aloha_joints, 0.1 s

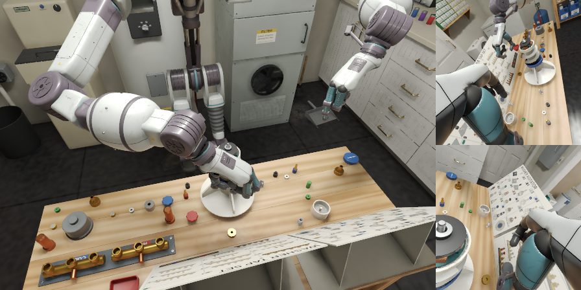R joints 63 35 -64 96 68 -60 -8, 681 -8 215, 0 2 -100, 49 87 2, 22, tips 24 29 134, 25 87 135, 9 55 93. L joints 57 81 -54 116 101 -56 -31, 526 360 332, 0 0 -100, -53 85 0, 56, tips 21 -6 153, 21 -110 155, 9 -54 92. Torso joints 566. Camera 1079 -138 835, -68 15 -72, 23 97 -2
[0.990, 1.421, -0.939, 2.030, 1.765, -0.976, -0.539, 0.47, 0.021, -0.006, 0.153, 0.021, -0.110, 0.155, 0.009, -0.054, 0.092, 1.097, 0.606, -1.115, 1.683, 1.184, -1.039, -0.140, 0.18, 0.024, 0.029, 0.134, 0.025, 0.087, 0.135, 0.009, 0.055, 0.093, 0.566]

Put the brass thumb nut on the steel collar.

[0.989, 1.422, -0.939, 2.030, 1.767, -0.975, -0.540, 0.47, 0.021, -0.005, 0.153, 0.021, -0.110, 0.155, 0.009, -0.054, 0.093, 1.052, 0.578, -1.126, 1.595, 1.165, -0.975, -0.200, 0.19, 0.025, 0.029, 0.134, 0.025, 0.087, 0.135, 0.009, 0.055, 0.093, 0.565]
